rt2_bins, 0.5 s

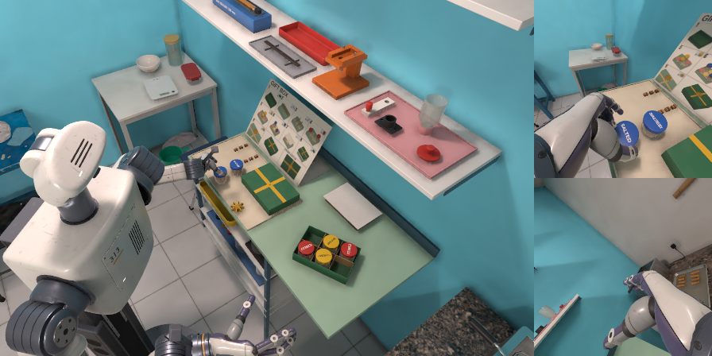R 500 -82 428, 50 86 3, 86 -50 8, 96, tips 15 -12 123, 21 106 124, 4 106 125, -13 107 122, -28 104 102. L 129 635 88, 46 39 -80, 65 -76 0, 44, tips 15 -7 125, 15 -87 126, 6 -43 74, -10 -40 66, -21 -39 59. Camera 562 -422 1248, -14 66 -74, 98 22 1

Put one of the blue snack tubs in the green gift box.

0 128 128 128 128 128 128 0 128 128 128 128 128 128 128 128 128 128 128 128 128 128 128 129 128 120 128 128 128 138 128 128 128 128 128 128 128 128 128 128 128 128 128 128 128
